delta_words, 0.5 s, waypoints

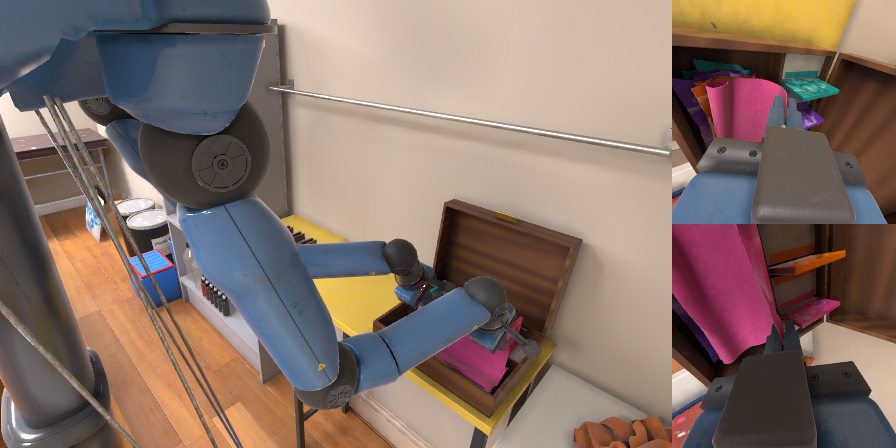R 359 602 646, 42 82 39, 60 -57 56, 6. L 230 603 786, 42 82 39, 61 -57 56, 6. Base. Camera 693, 0 44 90, 100 -1 0

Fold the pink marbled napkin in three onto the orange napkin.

R left 19 down 18 near 17 tipaway 0 close 6 L left 18 down 17 near 17 close 6 B500500500
